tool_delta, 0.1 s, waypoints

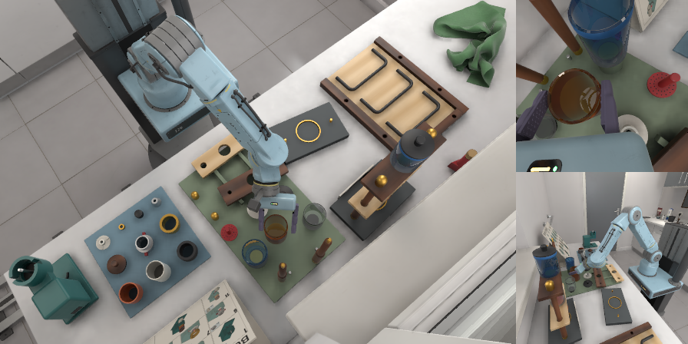R -35 965 214, -8 57 -82, -100 0 9, 72. Base. Camera 1055, -5 93 35, 100 5 0

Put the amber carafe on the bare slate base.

R500500500500501501460
